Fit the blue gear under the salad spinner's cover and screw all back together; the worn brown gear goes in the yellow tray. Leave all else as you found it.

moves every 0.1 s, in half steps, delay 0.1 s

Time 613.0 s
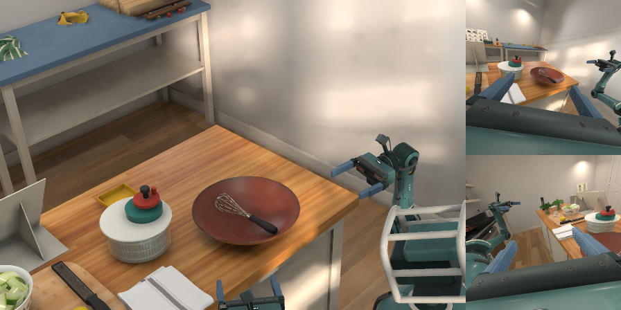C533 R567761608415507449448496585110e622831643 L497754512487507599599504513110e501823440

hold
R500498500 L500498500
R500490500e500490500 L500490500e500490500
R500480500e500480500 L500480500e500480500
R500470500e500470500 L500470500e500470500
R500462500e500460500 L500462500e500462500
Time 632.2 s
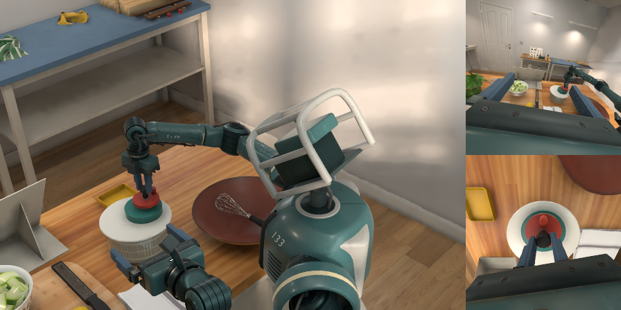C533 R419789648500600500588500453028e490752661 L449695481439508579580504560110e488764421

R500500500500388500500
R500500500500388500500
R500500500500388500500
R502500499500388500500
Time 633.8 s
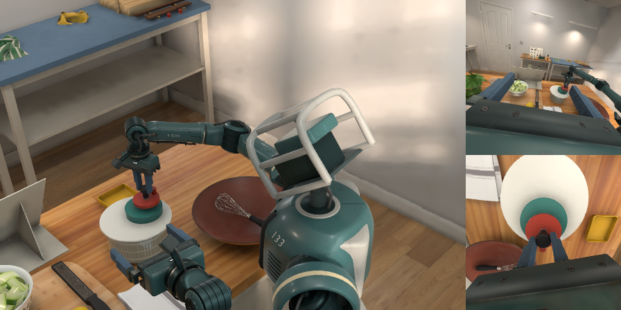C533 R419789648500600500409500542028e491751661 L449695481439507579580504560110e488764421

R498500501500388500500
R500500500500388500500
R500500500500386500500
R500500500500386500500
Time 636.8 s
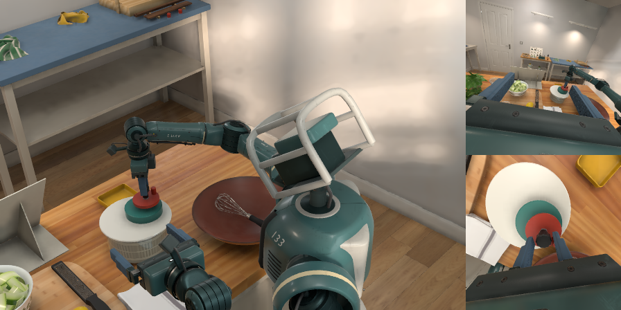C533 R419788648500600500505500600037e491751661 L449695481439508579580504560110e488764421

R500500500500614500500
R500500500500612500500
R500500500500612500500
R500500500500614500500
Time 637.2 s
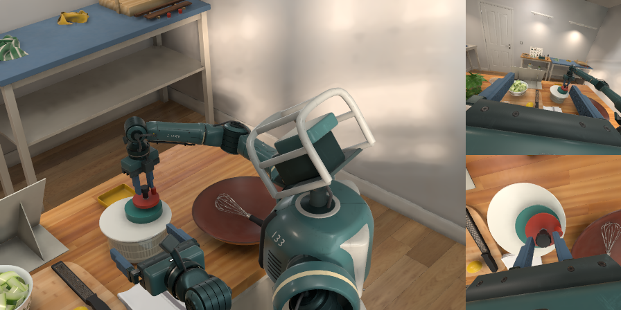C533 R419788648500600500576500565037e490752661 L449695481439507579580504560110e488764421

R500500500500614500500e504496502
R500500500500614500500
R500498500500612500500
R500500500500604500463
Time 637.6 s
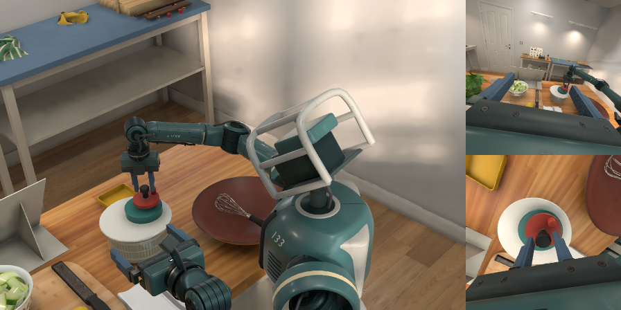C533 R419788648500600500599500489037e491752661 L449695481440508579580504560110e488764421

R500502500500570500500
R500500500500530500500
hold
R500500500500490500500
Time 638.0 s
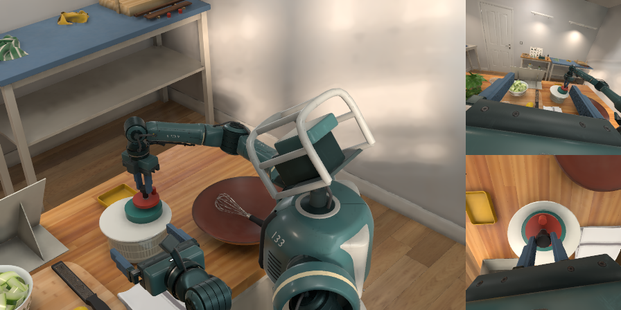C533 R419788648501600500581500442028e490752661 L449695481439508579580504560110e488764421

R500500500500452500500
R500500500500412500500
R500500500500392500500
R500500500500388500500
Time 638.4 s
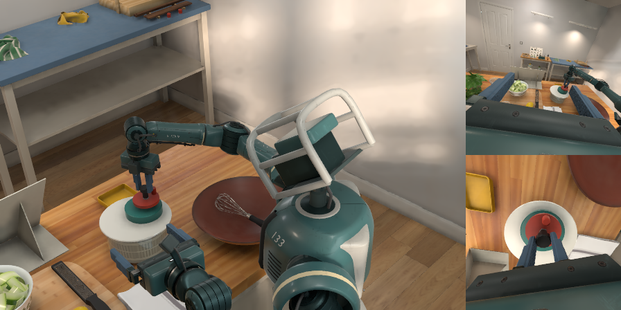C533 R419788648500600500595500470028e490752661 L449695481439507579580504560110e488764421

R500500500500388500500
R500500500500388500500
R500500500500388500500
R500500500500388500500
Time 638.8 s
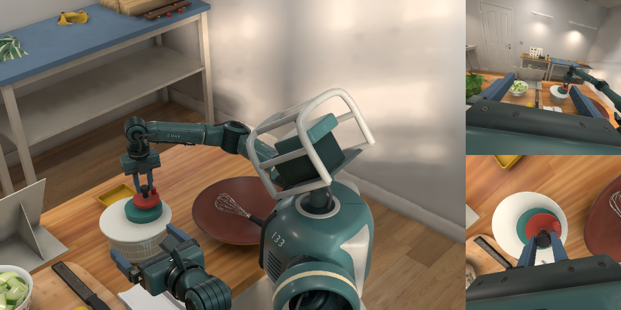C533 R419788648500600500588500548028e491752661 L449695481439508579580504560110e488764421

R500500500502388499500
R500500500502388499500
R500500500502386499500
R500500500502386499500
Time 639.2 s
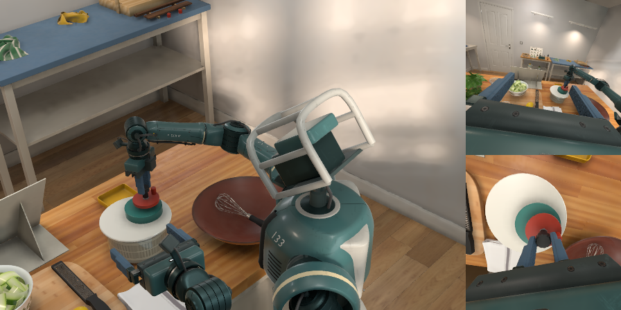C533 R419788648500600500527500596028e491751661 L449695481439508579580504560110e488764421

R500500500502388499500
R500500500502388499500
R500500500502388499500
R500500500502386499500
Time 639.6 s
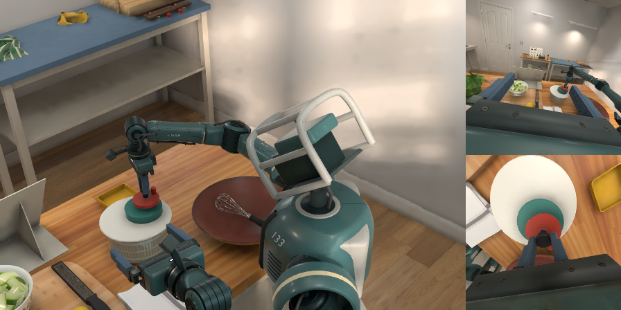C533 R419788648500600499449501586028e491751661 L449695481439507579580504560110e488764421

R500500500503388500500
R500500500503388500500
R500500500502386499500
R500500500500386500500
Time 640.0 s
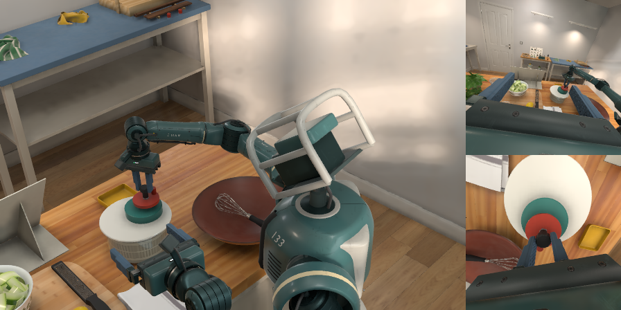C533 R419788648500600500403500523028e491751661 L449695481439508579580504560110e488764421

R500500500500388500500
R500500500500388500500e505490503
R500500500500388500500
R500500500500394500500
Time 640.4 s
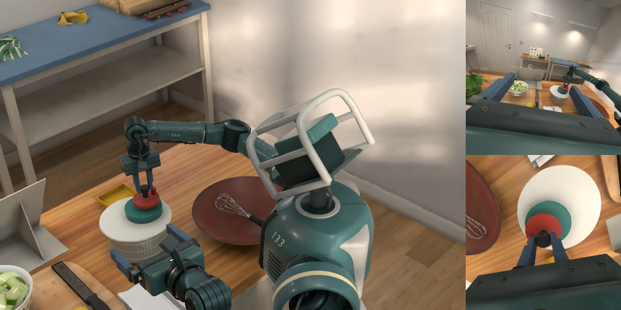C533 R419788648500600500416500445028e491750661 L449695481439508579580504560110e488764421

R500500500500430500500
R500500500500470500510
R500500500500492500509
R500500500500496500500
